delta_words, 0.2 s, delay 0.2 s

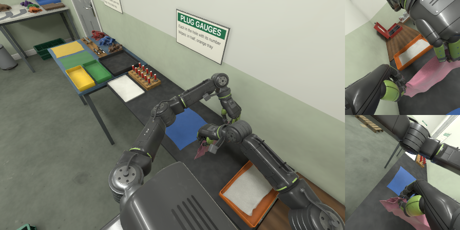R 134 645 387, -1 100 0, -64 -1 77, 0, tips 17 46 121, 21 59 125, 4 56 124, -12 54 121, -28 56 109. L 261 645 505, 1 100 0, -64 0 76, 0, tips 16 -48 121, 20 -62 125, 4 -61 124, -13 -57 121, -27 -59 109. Base. Camera 794, -1 75 66, 100 1 0

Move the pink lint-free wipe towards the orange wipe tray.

R right 6 down 28 near 1 tipaway 0t500507497i499492497m500499499r500500500l500500500 L right 4 down 28 near 3 tipaway 0t500495498i501508498m500503499r500500500l500500500 B500500500
